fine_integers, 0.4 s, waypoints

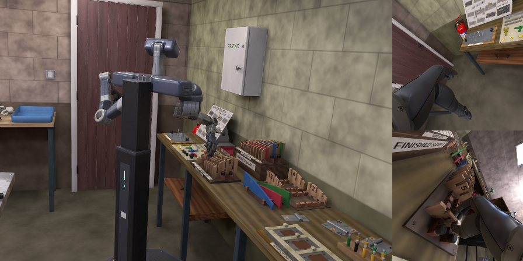R 427 -90 68, -39 7 -92, -46 -88 13, 17, tips 15 31 124, 24 63 126, 6 62 125, -10 40 66, -22 39 59. L 221 611 288, -1 0 -100, -97 -26 1, 96, tips 15 12 123, 21 -106 124, 4 -106 125, -13 -107 122, -28 -104 102. Base. Camera -1326 -1453 710, 74 63 -22, 66 -75 7
42688,-8983,6847,29443,-7737,-6253,1668,1488,3087,12438,2386,6280,12553,629,6231,12486,-993,4015,6591,-2164,3878,5937,22146,61093,28844,24874,-19101,-92,9600,1506,1205,12307,2107,-10569,12422,401,-10622,12529,-1250,-10688,12155,-2810,-10438,10221,0,0,0

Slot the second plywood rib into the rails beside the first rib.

42058,-12998,13596,29603,-6469,-6061,1715,1472,3098,12438,2383,6324,12551,623,6225,12482,-996,4005,6589,-2096,3868,5897,22126,61112,28821,24860,-19154,-49,9600,1506,1205,12307,2107,-10569,12422,401,-10622,12529,-1250,-10688,12155,-2810,-10438,10221,-2,-1,3
